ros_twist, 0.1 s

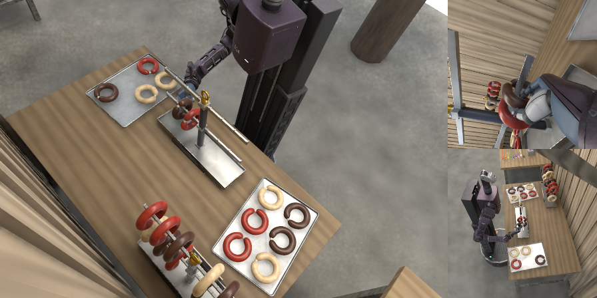R 297 -49 152, 10 93 34, 96 0 -29, 9, tips 14 25 104, 13 56 105, 6 38 53, -8 36 47, -18 35 43. Base. Camera 693 633 1158, -35 -37 -86, -85 52 12

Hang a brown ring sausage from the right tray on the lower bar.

twist: {linear: {x: 0.004, y: 0.003, z: -0.002}, angular: {x: 0.00, y: 0.00, z: 0.00}}
gripper: {position: 0.000}
thumb: {thumb_x: -0.004, thumb_y: -0.075, thumb_z: 0.020}
index: {index_x: -0.007, index_y: 0.070, index_z: 0.020}
middle: {middle_x: 0.000, middle_y: 0.000, middle_z: 0.000}
ring: {ring_x: 0.000, ring_y: 0.000, ring_z: 0.000}
little: {little_x: 0.000, little_y: 0.000, little_z: 0.000}
cmd_vel: {linear: {x: 0.000, y: 0.000}, angular: {z: 0.00}}
